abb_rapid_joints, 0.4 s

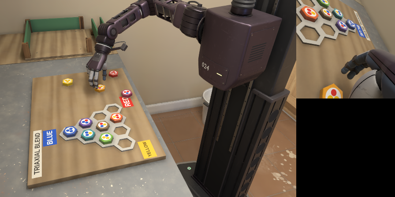R joints 100 102 -117 118 93 -40 -22, 358 -358 64, 0 0 -100, 85 53 0, 54, tips 13 6 105, 20 73 106, 5 72 105, -8 34 55, -18 33 49. Torso joints 619. Base. Camera 722 500 632, -47 -67 -57, -83 55 5
MoveAbsJ [100.0,101.8,-116.9,118.0,93.3,-40.4,-21.7], vmax, fine, tool0;
g_MoveTo 53.6;
Set_thumb [12.8,6.3,104.7];
Set_index [20.5,72.6,105.7];
Set_middle [5.2,72.3,105.4];
Set_ring [-8.3,33.7,55.3];
Set_little [-18.1,33.1,49.5];
Set_torso [618.9];
Set_base [0.0,0.0,0.0];

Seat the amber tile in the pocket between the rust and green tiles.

MoveAbsJ [98.9,102.1,-117.7,117.8,90.6,-38.6,-18.5], vmax, fine, tool0;
Set_thumb [12.9,6.4,104.7];
Set_index [20.4,72.9,105.7];
Set_middle [5.2,72.3,105.5];
Set_ring [-8.3,33.8,55.4];
Set_little [-18.1,33.2,49.4];
Set_base [-0.2,-0.1,0.0];
